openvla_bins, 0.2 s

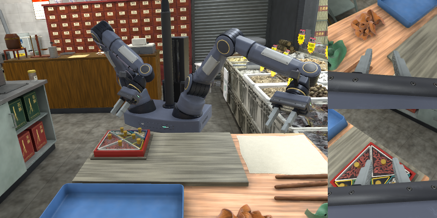R -203 17 1081, -56 80 -21, -62 -24 75, 40. L 352 55 788, -59 76 -27, -64 -23 74, 40. Camera 538, -5 -94 -34

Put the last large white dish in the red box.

131 123 129 128 128 128 92 128 128 128 128 128 128 94
